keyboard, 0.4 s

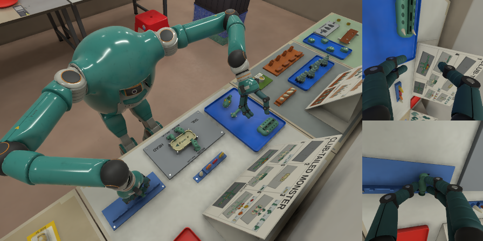R -129 736 248, 11 98 15, 60 -18 78, 11, tips 0 -16 146, 12 11 147, -12 14 147. L 334 645 545, 42 64 -64, 52 -75 -42, 64, tips 0 41 145, 12 -40 146, -12 -40 146. Base. Camera 777, 2 79 61, 100 -3 0

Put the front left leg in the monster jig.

R> d13 r25 w14 e16 x11
